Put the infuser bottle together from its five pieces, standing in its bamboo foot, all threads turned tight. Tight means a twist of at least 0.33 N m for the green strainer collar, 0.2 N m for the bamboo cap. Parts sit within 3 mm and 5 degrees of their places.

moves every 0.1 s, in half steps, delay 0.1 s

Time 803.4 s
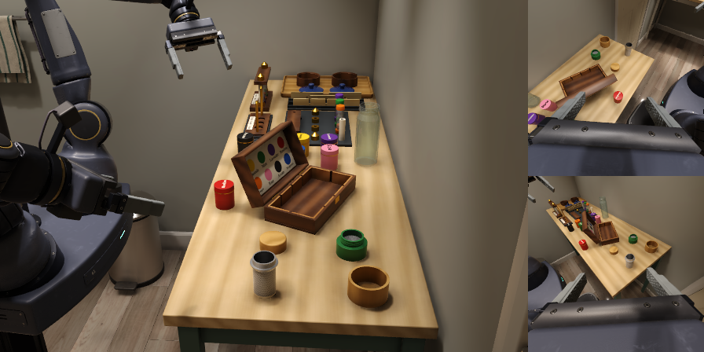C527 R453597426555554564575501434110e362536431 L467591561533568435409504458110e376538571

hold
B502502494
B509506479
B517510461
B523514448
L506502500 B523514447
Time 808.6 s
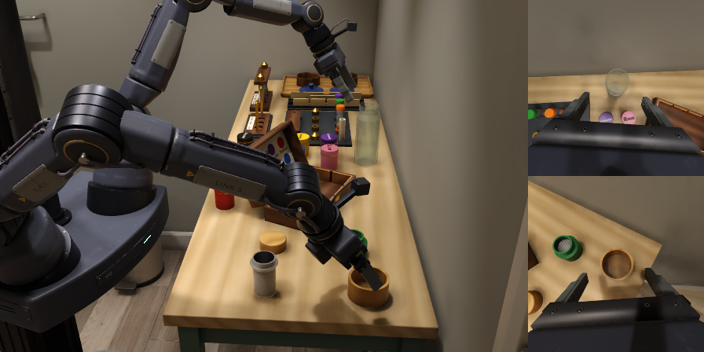C527 R541650449547584526549500413104e443568422 L559618597552584488477500403095e458547575

hold
R498498500
hold
L500500498
R504508502 L504510496
R512522505 L511524491
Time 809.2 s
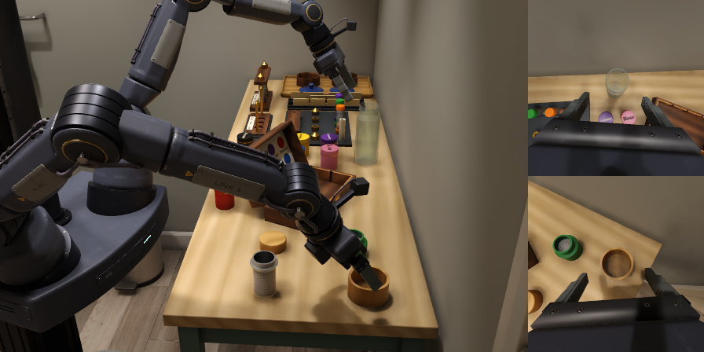C527 R541650448547584526549500413104e442568422 L559618596552584488477500403095e458547575

R521536509 L521542491
R525546512500500500487 L531552490
R525544512 L534556492
R521538513 L534556492500498500485
R513528509 L528548492
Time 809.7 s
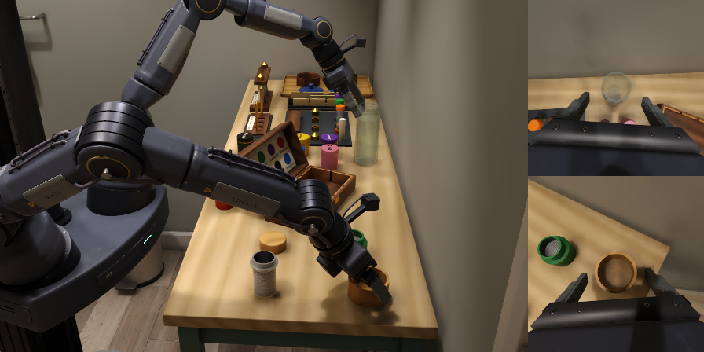C527 R547660451547584526549500413104e449576424 L566630594552584488477500403095e466552575

R508518505 L524540492
R502508502 L518530493
L512520495
L504510498
R498498498
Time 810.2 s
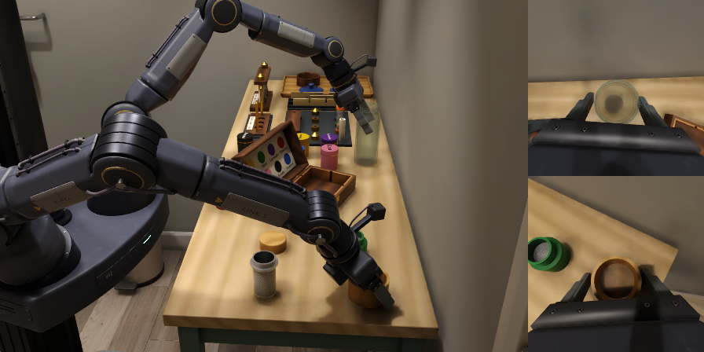C527 R549665453547584526549500413091e452580426 L572641593552585488478499402080e474558575

L498498498
hold
R498498498500500498460 L498496498502500500460
R498498498500500498460 L498496498502500500460
R498498498500500500460 L496496498500500500460
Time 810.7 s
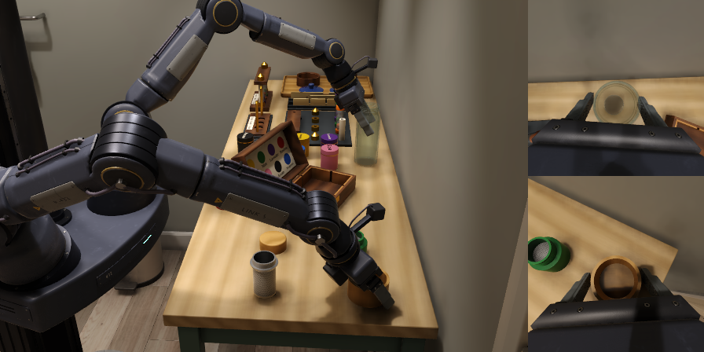C527 R550665453548584526549500413091e452580426 L573641593552585489478500402080e474559575

L496498500
R496498500500500500460
R496498500500500500490 L498498500500500500460
R498498500502500500490 L498498498500500500490
R498498498502500500490 L498498498500500500490
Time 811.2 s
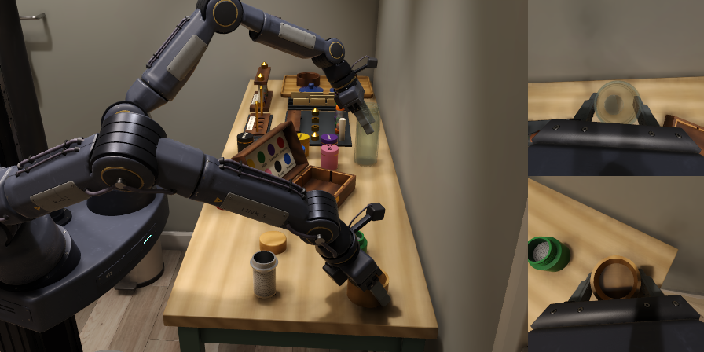C527 R549665453547584526549500413074e452580426 L572641593552585488478500402063e474559575

R498498498 L498498498500500500490
hold
hold
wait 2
R498480498
R498458498
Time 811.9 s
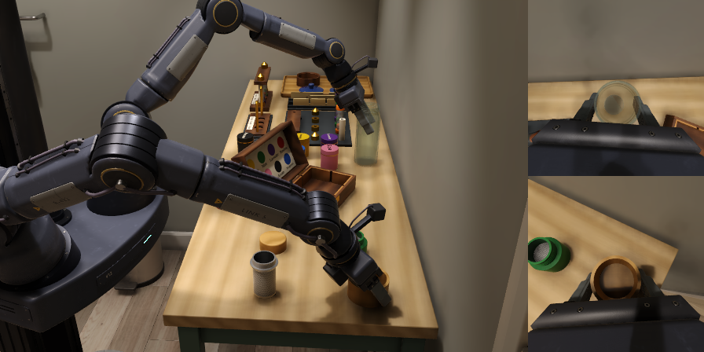C527 R549664453547584527549501413074e452580426 L572641593552585488478500402063e474559575

R494430500500498500500
R488410503500496500500
R475404510500492500500e468456494
R459404515500486500500
R437418522500482500500
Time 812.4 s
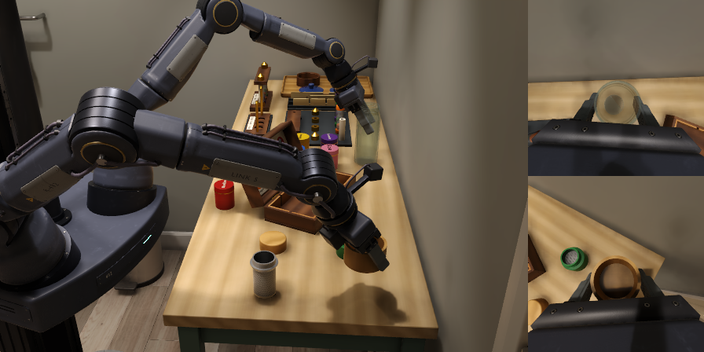C527 R546643454546584529553500415074e446570426 L572641593552585488478500402063e474559575

R418436532500480500500
R404456537500480500500
R398472537500482500500
R394484537500482500500e437460480
R394494537502482500500
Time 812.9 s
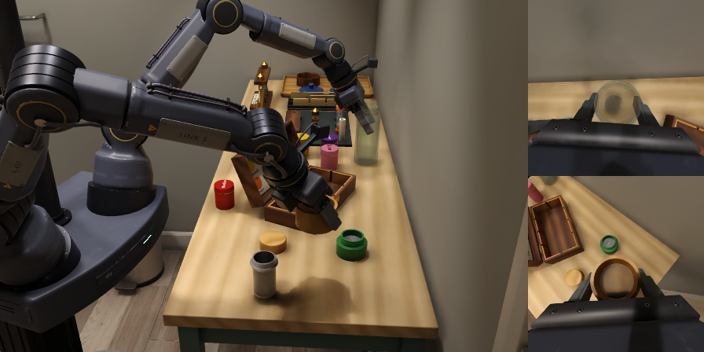C527 R523630463541584536566499425074e429555422 L572641593552585488478500402063e474559575

R392500539502482502500
R394504539500482502500
R394512539500482500500
R398522537500482500500
R406542532500482502500
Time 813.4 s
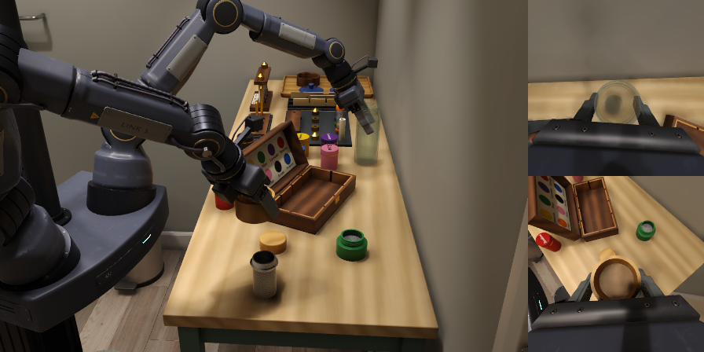C527 R494632474534584543578500438074e413546419 L572641593552585488478500402063e475559575

R426562525500484502500
R449576517502486500500e531522480
R469582510502490500500e547532481
R482580505500494500500e553534488
R490570503
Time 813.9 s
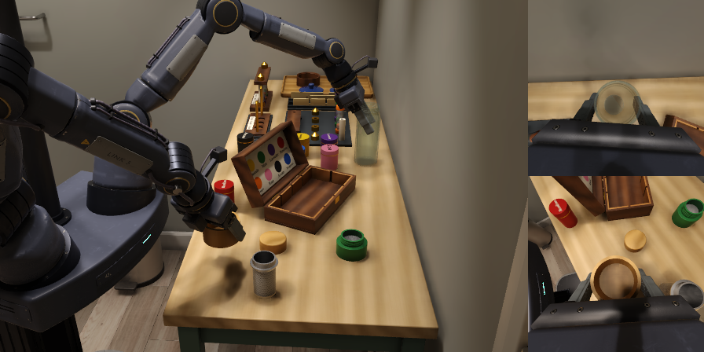C527 R479651480528584547585500448074e415549416 L572641593552585488478500402063e475559575

R494556498
R496546498
R498530498
R498518498
R498508500
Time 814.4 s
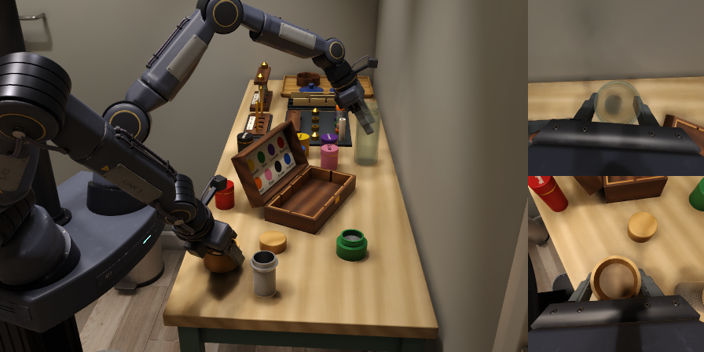C527 R479664480528584547586500448074e425555416 L572641593552585488478500402063e475559575

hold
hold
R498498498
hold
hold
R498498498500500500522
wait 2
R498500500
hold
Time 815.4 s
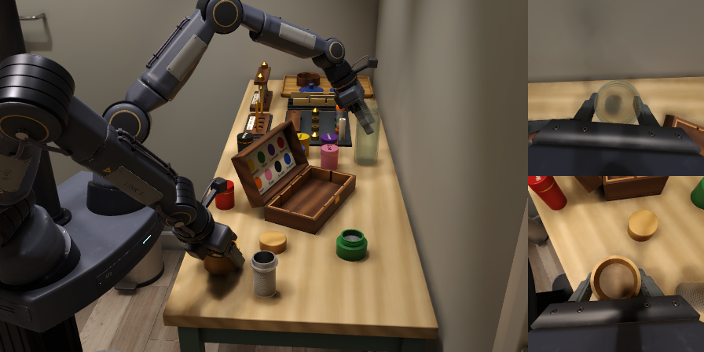C527 R479665480528584547586500448077e426556416 L572641593552585488478500402063e475559575

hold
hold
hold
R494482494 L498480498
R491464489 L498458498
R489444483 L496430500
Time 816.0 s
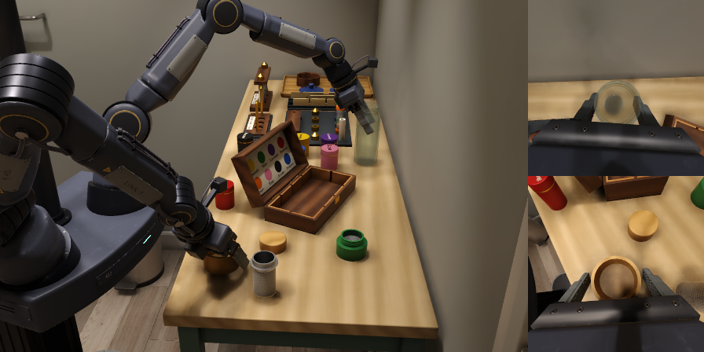C527 R478663480528584547586500448096e425555416 L573640593551585488478499402063e474559575

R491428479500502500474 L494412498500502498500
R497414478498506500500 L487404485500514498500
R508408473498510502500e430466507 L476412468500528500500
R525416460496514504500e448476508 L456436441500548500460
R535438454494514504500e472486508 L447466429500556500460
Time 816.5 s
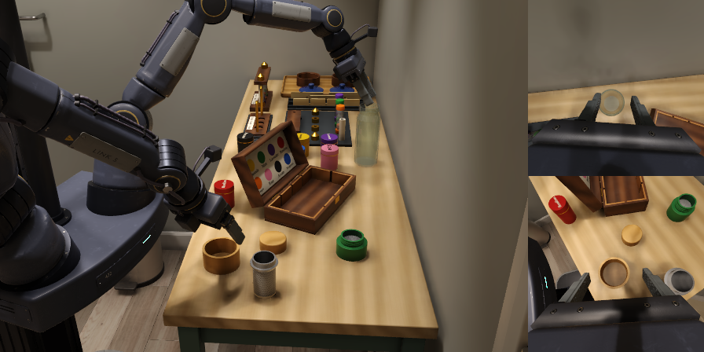C527 R478643474529585544583500445089e407546415 L570619590551584483468500405053e468552574

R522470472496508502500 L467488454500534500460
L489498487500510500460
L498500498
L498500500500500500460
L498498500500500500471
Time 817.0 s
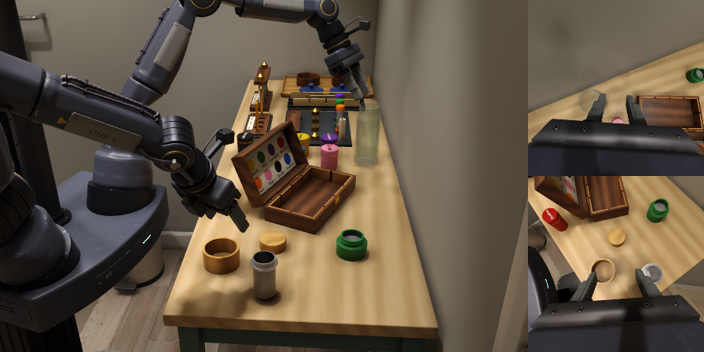C527 R483636468530586540579500439070e404544417 L563615580545585471445500417029e463550574

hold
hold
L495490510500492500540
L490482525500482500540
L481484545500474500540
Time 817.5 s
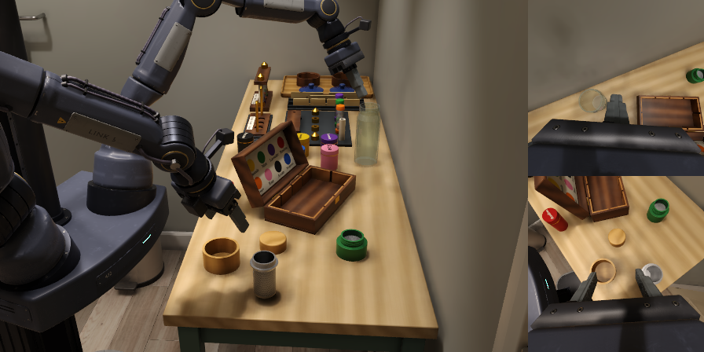C527 R483636468530586540579500439070e404544417 L563614581545585472447500415000e463549574

L478494558500470500540
L480510555500470500540
L483522543500470500540
L488526527500478500540
L495520510502486500540
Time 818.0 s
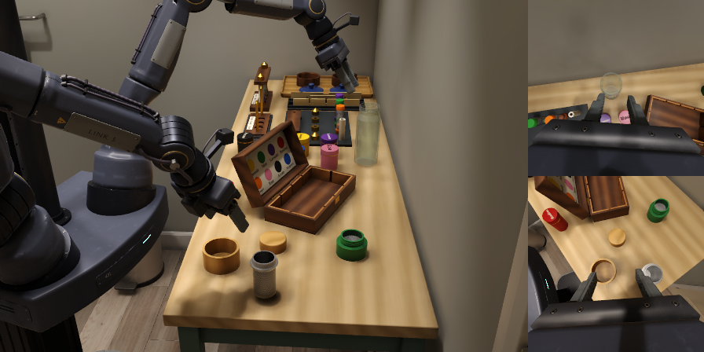C527 R483636468530586540579500439070e404544417 L559615594551585484471500404048e458547575

L496510502502492500533
hold
L498498500
L498498500
hold
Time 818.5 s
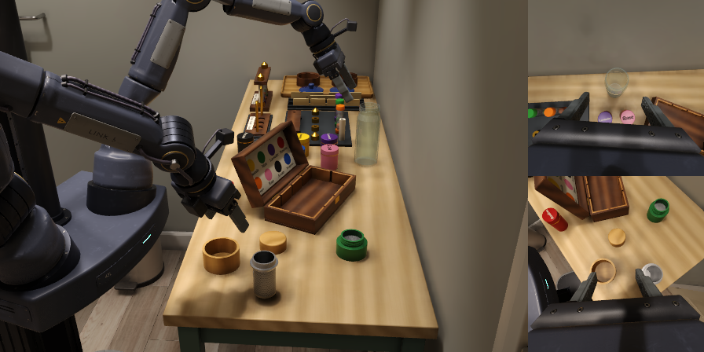C527 R483636468530586540579500439070e404544417 L558618596552585488477500403095e458546574

hold
hold
L506512496
L516526493
L523542490
L530550492
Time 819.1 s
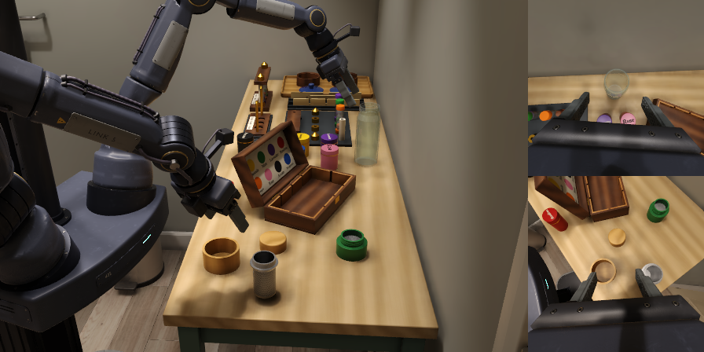C527 R483636468530586540579500439070e404544417 L561622595552585488477500403095e460548574

L532556492
L532554492500500498485
L528550492
L524542492
L520530493
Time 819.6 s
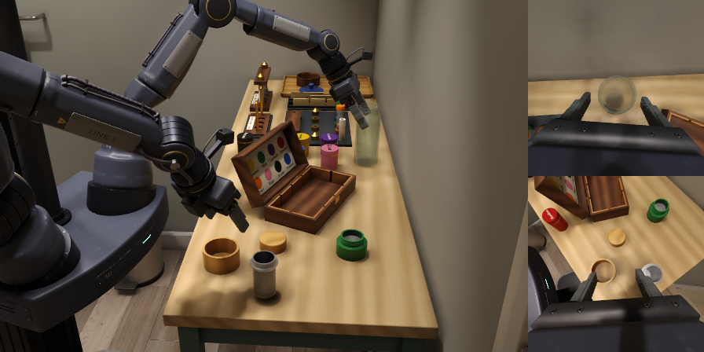C527 R483636468530586540579500439070e404544417 L570637593552585488477500403084e471555575

L512518495500500500500
L504508498
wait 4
L498498498500500500460
L498498498500500500460
L498498500500500500460
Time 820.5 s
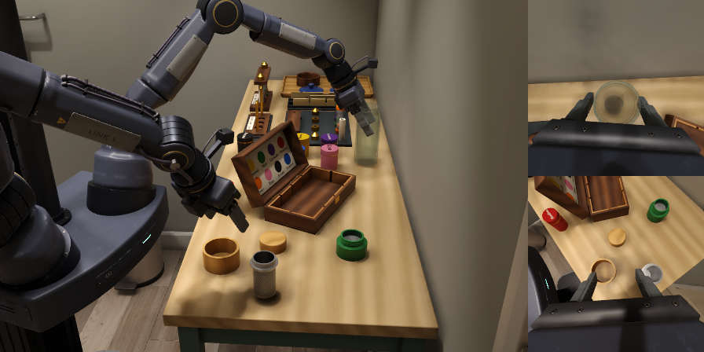C527 R483636468530586540579500439070e404544417 L572641592552585488477500403080e475559575

hold
L496498500500500500460
L496496498500500500460
L496496498500500500490
L498496498500500500490
L498496498500500500490
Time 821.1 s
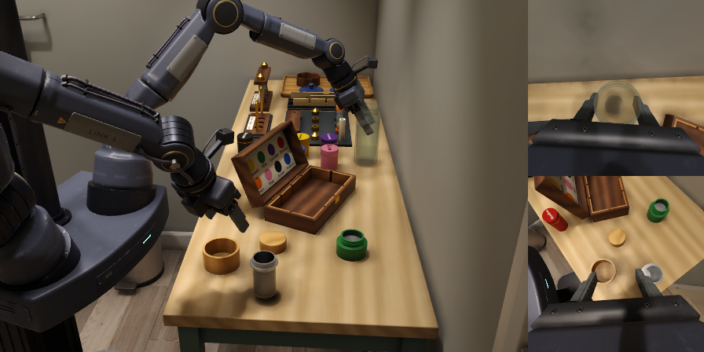C527 R483636468530586540579500439070e404544417 L572641592552585488477500403063e475559575

hold
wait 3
R507500487500502500500 L498480500
R518502473498506500500 L498458500
R531502458496510502500 L498432498
R541502449496512502500 L494414494500502498500
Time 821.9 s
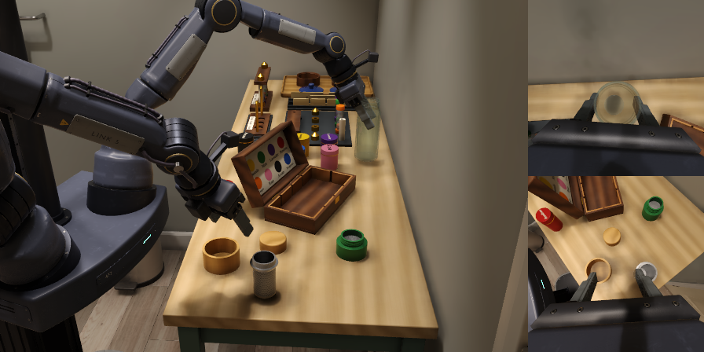C527 R486636464531587538578500437070e405545416 L572636592551585488477500403063e474558574

R539504449496512502500 L485406485500512498500
R533504454498510502500 L476408470500528500500
R526500464498508500500 L456432443500548500500
R516500477498506500500 L438464420500562500500
R507500489 L428484409500564500500
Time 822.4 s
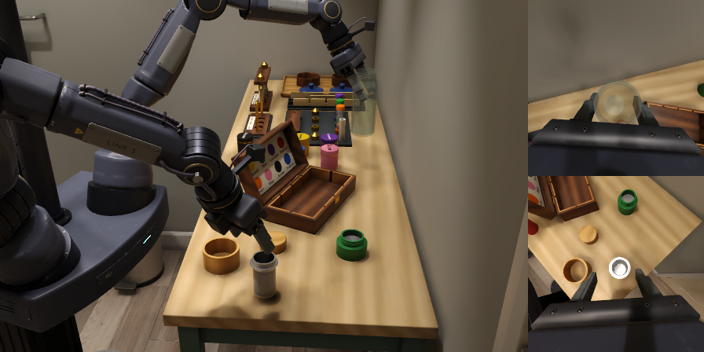C527 R496637453533589533571500430070e410547415 L566615583547585475453500412063e466551573

R500500496 L426492409500556500500
L426496407500550500500
L428496409500546500500
L428496409500544500500
L428496413500542500500
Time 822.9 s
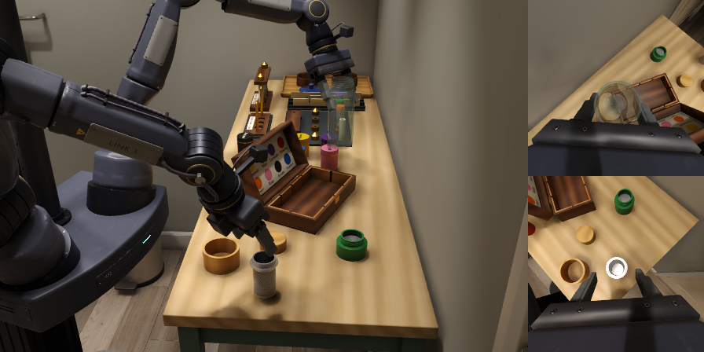C527 R496637452533589533571500430070e410547415 L547614559530585456417501445063e455544573

L426496413498542502500
L426498415498540502500
L428500415500540500500
L428498415500542500500
L426500415500544500500
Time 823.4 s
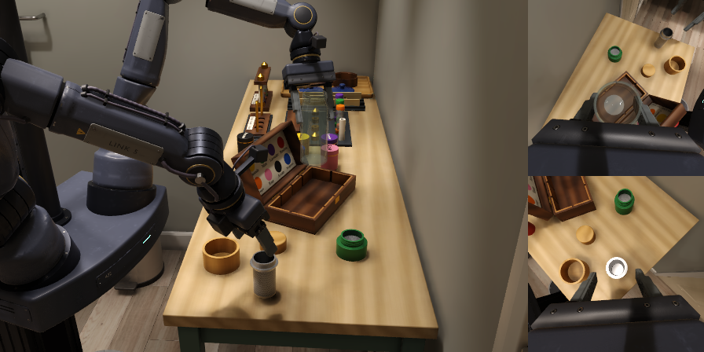C527 R496637452533589533571500430070e410547415 L527614535511585448402500481063e447541572

L426502415500546500500
L428502417500546500500
L426504419500548500500
L426508419498554502500
L433510426498554502500
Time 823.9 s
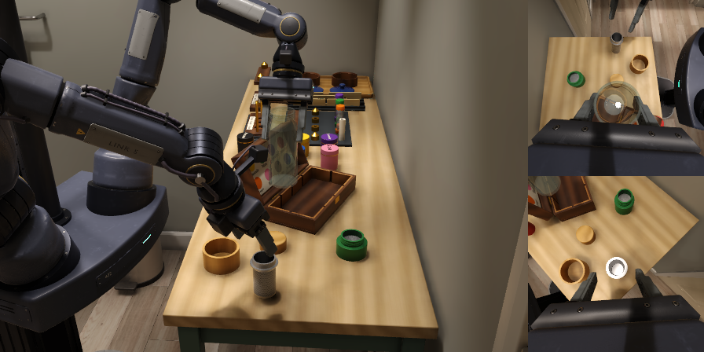C527 R496637452533589533571500430070e410547415 L508615512487585449403500526063e446540570

L440512436500552500500
L448510449500544500500e533510486
L464508464500534500500
R498498500 L476506478500524500500
L487502489498512500500
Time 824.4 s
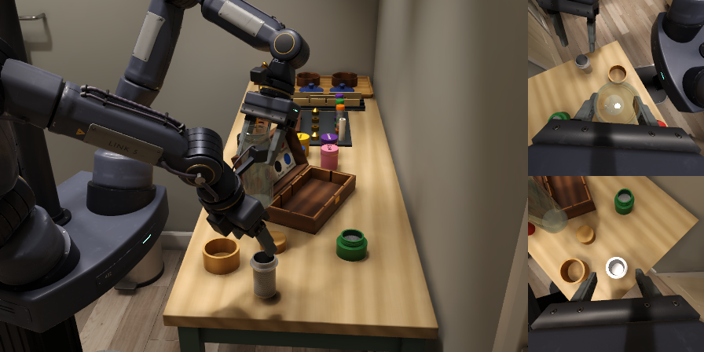C527 R496637452533589533571500430070e410547415 L494619498467585459422500563063e454542566

hold
hold
hold
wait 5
R498500502 L498498502
hold
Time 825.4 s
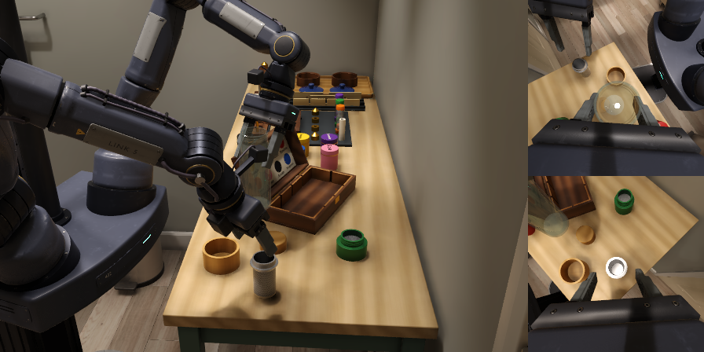C527 R496637452533589533571500430070e410547415 L494619497465584459424500565063e455542565

R498498502
hold
L498498500
R500502500 L496498498
R506512506 L487502487
R511526511500500500489 L474504474
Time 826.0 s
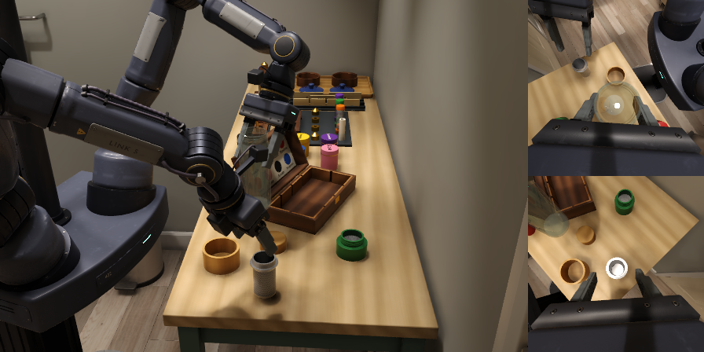C527 R496637452533589533571500430070e411547415 L494619497465584459424500565063e455542565

R513534513 L461508457
R513536513 L450510441
R509530513 L441514434
R505520510 L444516438
R500510506 L452524449500500500500
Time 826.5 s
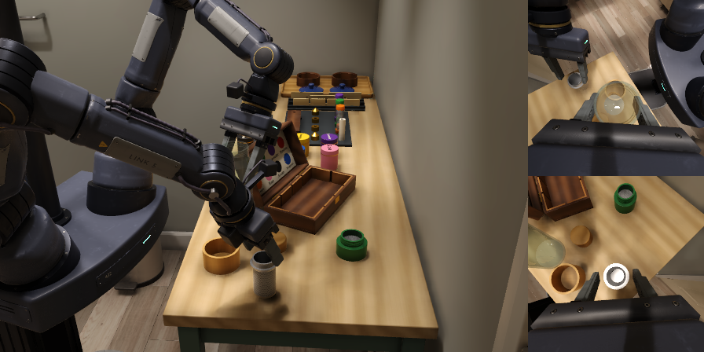C527 R500646455533589533571500430059e418551416 L483622484465584459424500565063e455541562

L470534468
L483538483
L494538494
R498498500 L498540500
L500540502
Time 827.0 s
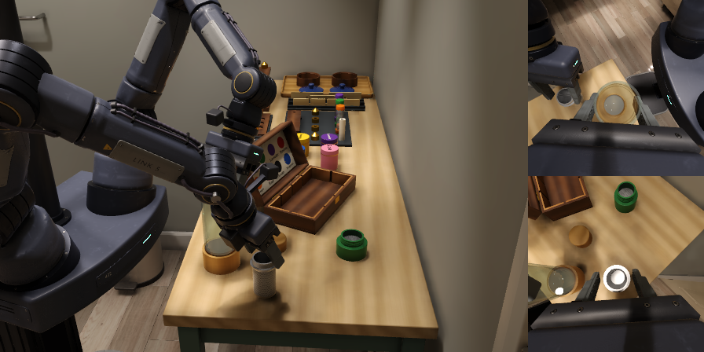C527 R500647456533589533571500430059e420551416 L476632476465584459424500565063e460543557

L498534502502500498500
L498522502
L498508502
hold
hold
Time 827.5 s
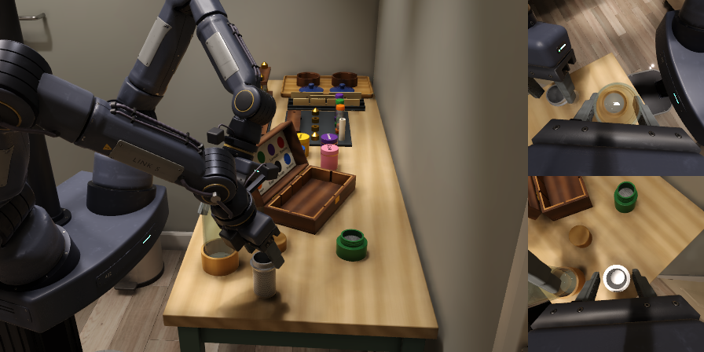C527 R500647456533589533571500430059e420551416 L476640476466585460424500565063e463545555

R500498500500500500460 L498500500500500500522
R500498500500500500460
R498500500500500500460
hold
R498498502500500500460
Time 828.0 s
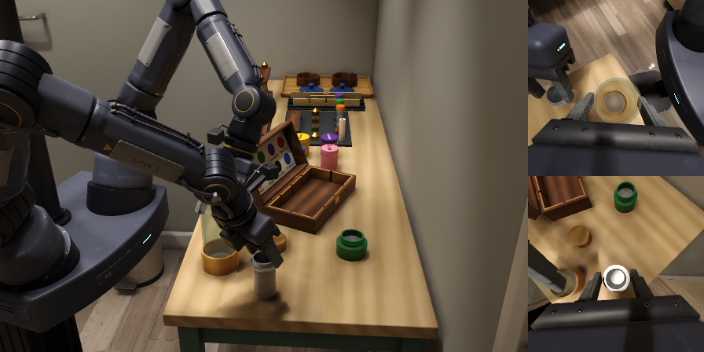C527 R501647456533589533571500430045e420551416 L476640476466585460424500565085e463545555

R498498502500500500490
R498498500500500500490
R498498500500500500490
hold
hold
